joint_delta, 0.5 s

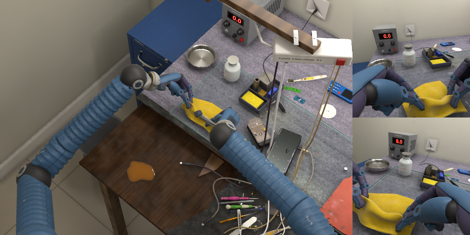R joints 98 8 -96 85 48 -53 110, 816 302 86, 4 56 -83, 100 -8 0, 0, tips 18 24 145, 17 43 143, 7 35 79, -9 32 68. L joints 43 48 -11 100 69 -70 40, 808 404 116, 9 -64 -77, -99 -13 0, 0, tips 16 -33 145, 15 -51 141, 7 -37 67, -9 -35 58. Torso joints 222. Camera -44 -324 1731, 40 37 -84, 65 -76 -2

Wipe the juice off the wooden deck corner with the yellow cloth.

R500500499500499500500499t498521499i502480489m500500495r500502493 Lt500482498i503515493m500500499r500501501
